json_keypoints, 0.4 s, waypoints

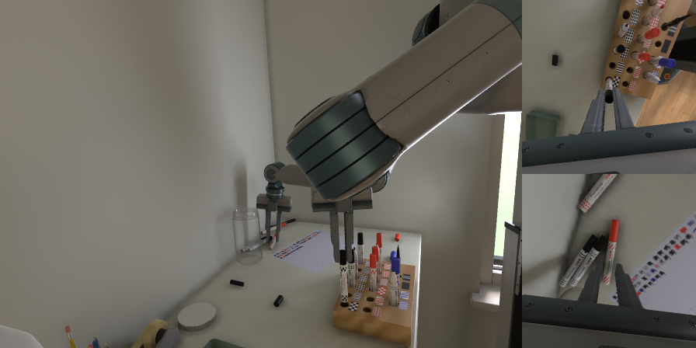R 590 -401 35, 11 -2 -99, -99 13 -12, 25. L 385 42 176, -1 0 -100, -100 -4 1, 15. Base. Camera 476 742 530, 12 -97 -21, -99 -11 -8
{"right": {"points": [576.5, -398.5, 154.5, 612.6, -403.6, 37.9, 567.7, -397.7, 32.6]}, "left": {"points": [386.1, 41.0, 296.0, 367.5, 41.0, 176.1, 402.9, 42.2, 175.9]}, "base": [0.0, 0.0, 0.000]}

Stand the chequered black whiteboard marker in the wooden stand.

{"right": {"points": [578.5, -398.7, 135.4, 614.6, -403.8, 18.8, 569.8, -397.9, 13.5]}, "left": {"points": [385.3, 41.4, 256.0, 370.6, 41.2, 136.0, 399.9, 42.3, 136.0]}}
